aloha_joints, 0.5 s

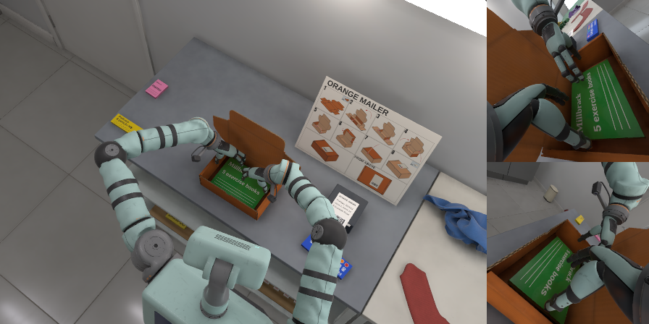R joints 127 15 -119 67 -16 37 111, 520 171 891, 0 3 -100, 0 100 3, 75, tips 13 -4 105, 18 84 105, 4 83 105. L joints 92 89 -88 100 140 -49 -32, 540 293 891, 1 -3 -100, -51 86 -3, 74, tips 14 4 105, 18 -84 105, 4 -83 106. Torso joints 166. Base. Camera -82 -181 2300, 40 27 -87, 57 -82 1
[1.606, 1.551, -1.543, 1.750, 2.452, -0.852, -0.566, 0.92, 0.014, 0.004, 0.105, 0.018, -0.084, 0.105, 0.004, -0.083, 0.106, 2.225, 0.257, -2.081, 1.168, -0.282, 0.646, 1.932, 0.93, 0.013, -0.004, 0.105, 0.018, 0.084, 0.105, 0.004, 0.083, 0.105, 0.166, 0.000, 0.000, 0.000]

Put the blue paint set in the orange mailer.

[1.641, 1.605, -1.499, 1.787, 2.497, -0.906, -0.526, 0.94, 0.013, 0.004, 0.105, 0.018, -0.084, 0.106, 0.003, -0.084, 0.105, 2.281, 0.309, -2.051, 1.219, -0.266, 0.656, 1.944, 0.94, 0.013, -0.005, 0.105, 0.018, 0.084, 0.105, 0.003, 0.083, 0.106, 0.166, 0.000, 0.000, 0.000]
